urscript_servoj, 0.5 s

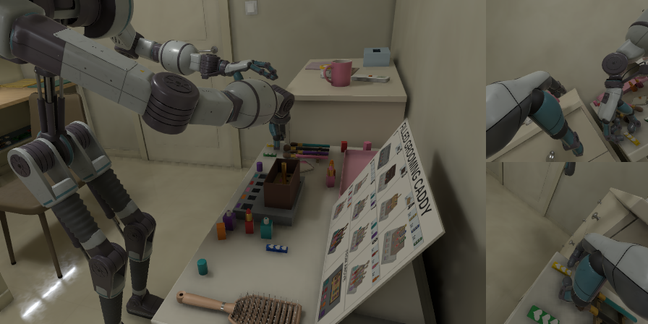R joints 76 -7 -89 61 81 -47 -35, 583 388 -1, 0 0 -100, -11 99 0, 13, tips 24 34 133, 26 81 135, 8 55 92. L joints -38 52 32 126 -23 -7 80, 491 498 206, 67 -6 -74, -74 7 -67, 119, tips 22 14 152, 30 -130 154, 6 -130 154. Torso joints 517. Base. Camera 864 -794 528, -31 84 -44, 95 31 -7
servoj([1.3284, -0.1169, -1.5620, 1.0691, 1.4112, -0.8147, -0.6184]) # right
rq_move(226) # right
set_thumb([0.024, 0.034, 0.133]) # right
set_index([0.026, 0.081, 0.135]) # right
set_middle([0.008, 0.055, 0.092]) # right
servoj([-0.6659, 0.9141, 0.5630, 2.2059, -0.4006, -0.1212, 1.3985]) # left
rq_move(0) # left
set_thumb([0.022, 0.014, 0.152]) # left
set_index([0.030, -0.130, 0.154]) # left
set_middle([0.006, -0.130, 0.154]) # left
set_torso([0.517])
set_base([0.000, 0.000, 0.0000])

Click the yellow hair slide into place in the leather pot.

servoj([1.3280, -0.1157, -1.5642, 1.0705, 1.4081, -0.8145, -0.6163]) # right
rq_move(245) # right
set_thumb([0.024, 0.040, 0.133]) # right
set_index([0.026, 0.073, 0.136]) # right
set_middle([0.008, 0.054, 0.092]) # right
set_base([0.000, 0.000, 0.0001])
